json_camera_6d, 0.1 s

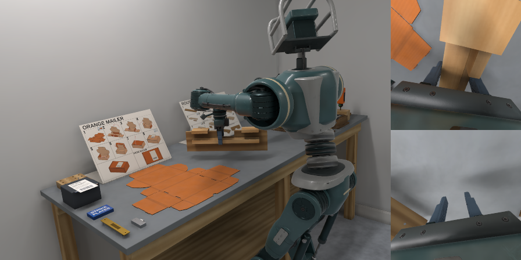R 368 -57 1882, 8 96 25, 66 -24 71, 40. L 133 54 1704, 8 97 24, 20 -26 95, 58. Base. Camera 590, -8 -97 -25
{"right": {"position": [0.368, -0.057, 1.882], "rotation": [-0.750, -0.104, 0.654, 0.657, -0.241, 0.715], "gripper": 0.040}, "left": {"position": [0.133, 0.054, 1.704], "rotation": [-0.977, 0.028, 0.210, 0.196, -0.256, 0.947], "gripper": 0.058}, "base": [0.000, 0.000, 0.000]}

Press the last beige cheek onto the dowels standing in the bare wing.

{"right": {"position": [0.368, -0.057, 1.882], "rotation": [-0.750, -0.105, 0.653, 0.657, -0.241, 0.715], "gripper": 0.040}, "left": {"position": [0.131, 0.030, 1.698], "rotation": [-0.977, 0.032, 0.211, 0.196, -0.259, 0.946], "gripper": 0.018}, "base": [0.000, 0.000, 0.000]}
